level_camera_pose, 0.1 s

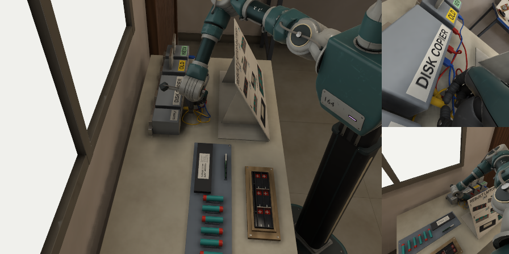R 11 981 1066, -1 100 0, 18 0 98, 0, tips 16 37 106, 19 53 109, 7 44 66, -10 42 59, -21 40 53. Base. Camera 1012, 0 71 70, 100 -1 0
R503745517499600500518500598000t500500500i500500500m500500500r500500500l500500500 B500500500

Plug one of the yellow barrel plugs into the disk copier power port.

R501745516499600500518500598000t502506497i501493496m500501498r499501498l500501499
